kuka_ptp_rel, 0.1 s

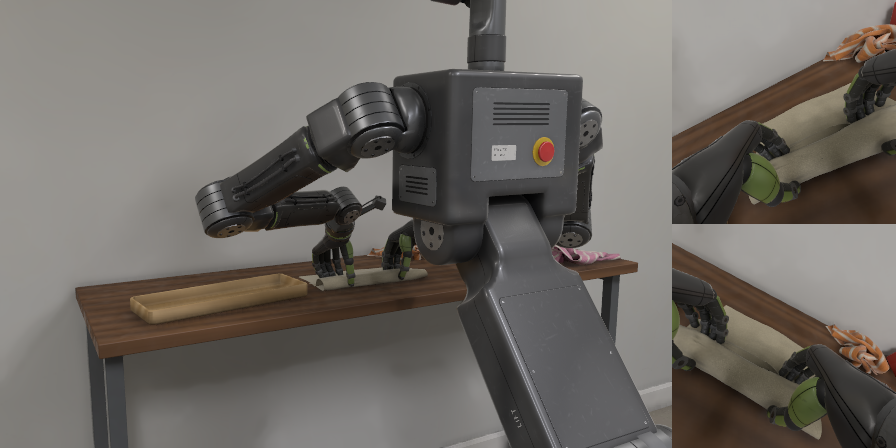R joints 28 35 -52 119 19 -75 65, 436 -86 22, 0 24 -97, 100 0 0, 45, tips 15 16 125, 21 77 126, 4 75 126, -13 76 122, -28 77 109. L joints 54 37 -84 116 21 -71 91, 440 52 21, 1 -24 -97, -100 -2 0, 42, tips 15 -17 125, 21 -73 126, 4 -75 125, -12 -76 122, -27 -76 109. Torso joints 405. Base. Camera -835 729 376, 88 -45 -16, -46 -89 0

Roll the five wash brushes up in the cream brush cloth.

R: GRIP(40.2)
R: SET_index({index_x 0.0, index_y -1.5, index_z -0.5})
R: SET_middle({middle_x 0.0, middle_y -1.3, middle_z -0.4})
R: SET_ring({ring_x 0.0, ring_y -2.8, ring_z 0.0})
R: SET_little({little_x 0.0, little_y -3.1, little_z 0.0})
L: GRIP(37.1)
L: SET_thumb({thumb_x 0.0, thumb_y -1.9, thumb_z -1.0})
L: SET_index({index_x 0.0, index_y 4.0, index_z -1.5})
L: SET_middle({middle_x 0.0, middle_y 1.4, middle_z -0.5})
L: SET_ring({ring_x 0.0, ring_y 3.9, ring_z 0.0})
L: SET_little({little_x 0.0, little_y 3.5, little_z 0.1})
